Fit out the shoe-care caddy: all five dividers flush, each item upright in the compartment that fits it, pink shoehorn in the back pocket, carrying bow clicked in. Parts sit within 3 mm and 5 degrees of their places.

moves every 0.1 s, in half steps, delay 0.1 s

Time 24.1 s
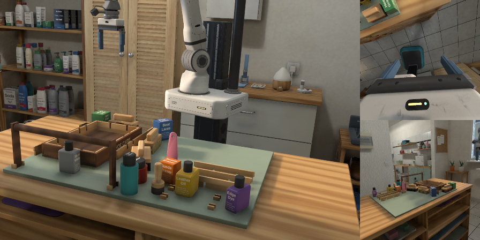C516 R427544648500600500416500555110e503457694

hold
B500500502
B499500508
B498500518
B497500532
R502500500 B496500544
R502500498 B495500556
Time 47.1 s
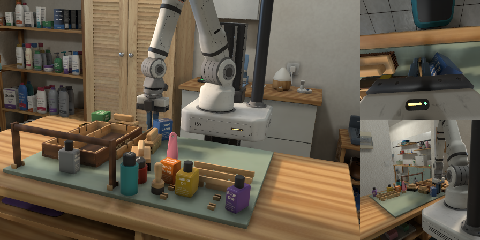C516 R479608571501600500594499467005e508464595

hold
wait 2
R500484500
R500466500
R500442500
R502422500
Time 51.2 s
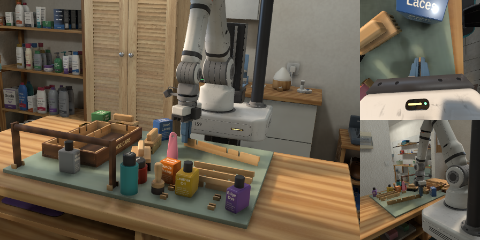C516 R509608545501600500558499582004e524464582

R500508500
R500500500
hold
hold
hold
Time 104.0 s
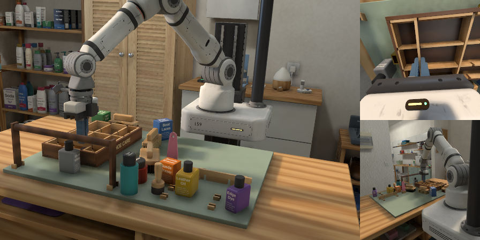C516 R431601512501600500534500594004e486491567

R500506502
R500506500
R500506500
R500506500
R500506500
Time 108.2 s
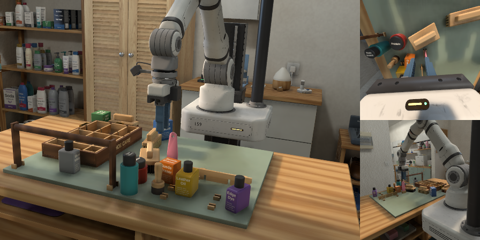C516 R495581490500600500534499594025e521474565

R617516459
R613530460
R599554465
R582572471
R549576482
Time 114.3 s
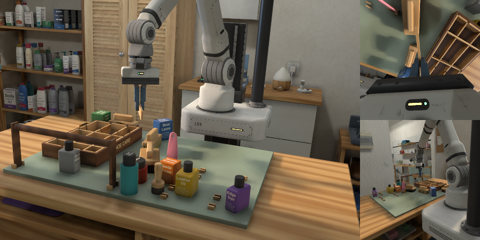C516 R470577527500600500403500475004e516464587

R440516550500438500500
R438518550502436500500
R438524552502436500500
R440530552500436502500
R440538550500438502500
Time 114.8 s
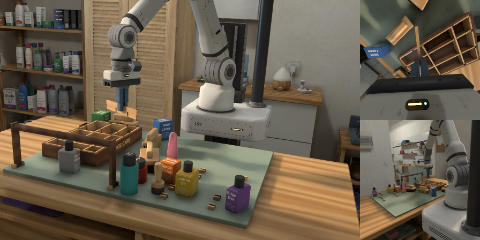C516 R455582539501600501430501428004e509465590

R442544547500440502500
R455552536500452500500
R470550525500468500500
R487538513
R496524504500494502500
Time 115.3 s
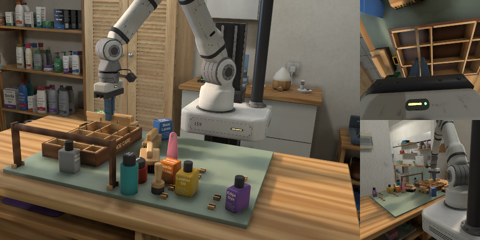C516 R444593548500600500465501406004e498470590

R500510500
R500504500500500500500
hold
hold
hold
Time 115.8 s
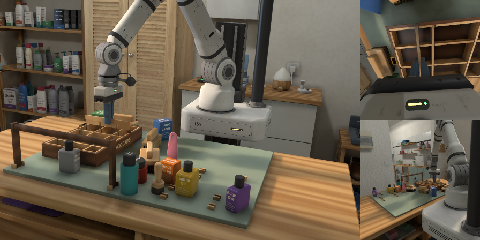C516 R444596549500600500465500406004e496471589

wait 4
R500500500
R500504500
R500506500
R500510500
R500512500
R500512502
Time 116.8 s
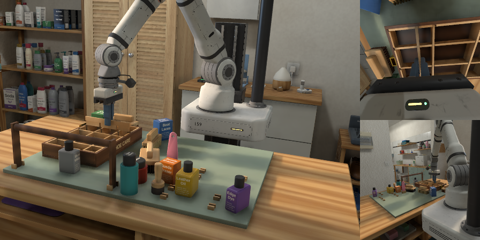C516 R444597549500600500465501406004e496472588

R500512500
R500512500
R500512500
R500510500
R500506500
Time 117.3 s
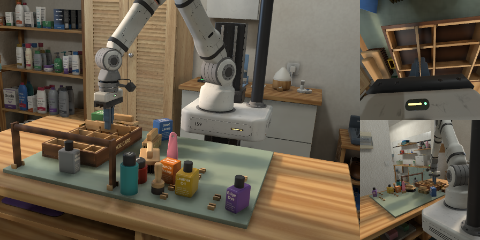C516 R444600549500600500465500406004e494473587

R500504500
R500504500
R500506500
R500506500
R500506500
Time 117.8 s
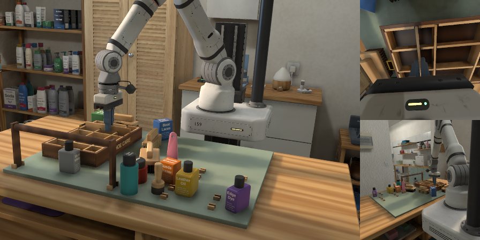C516 R444602549500600500465501406004e494474586

R500506500
R500508500
R500510500
R500514500
R500512500
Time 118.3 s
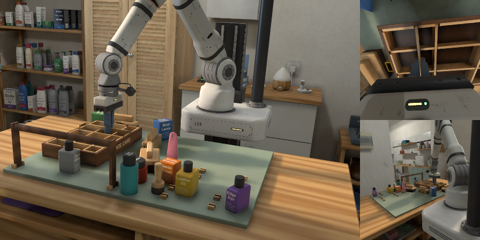C516 R444604549500600500465500406004e493475586

R500508500
R500506500
hold
hold
hold
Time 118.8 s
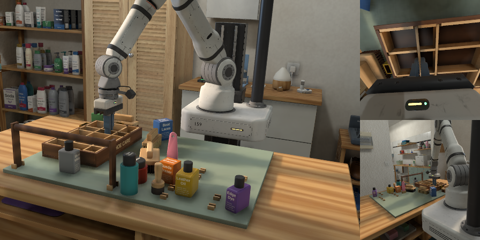C516 R444606549500600500465500406004e491476585

R500500500500498500513
hold
R500500500500500500500
hold
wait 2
R500472500
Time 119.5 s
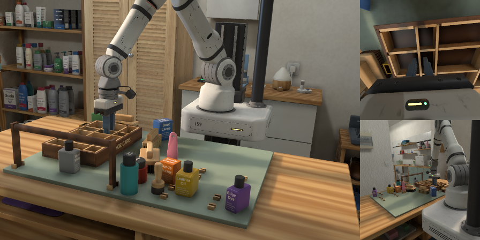C516 R444606549500600500466500406017e491476585

R499446506
R489428531
R477432562
R462452596
R456474614500498500540
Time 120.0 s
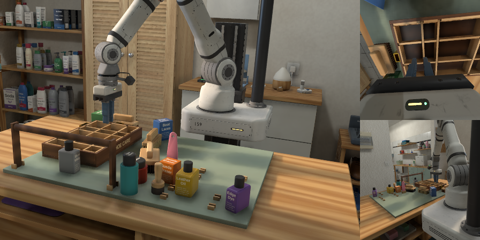C516 R441594554500600500466500406017e497470592

R455492625500498500540
R455500621500500500540
R463508600502500500540
R472512571502500500540
R485514539502500500539
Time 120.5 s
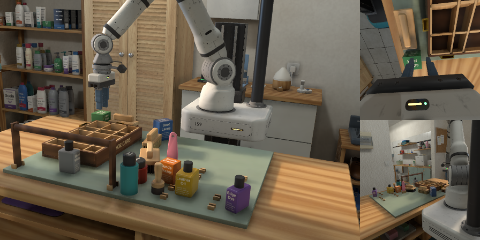C516 R430591583500600499466499406036e494468605

R492512521
hold
R498502502
hold
hold
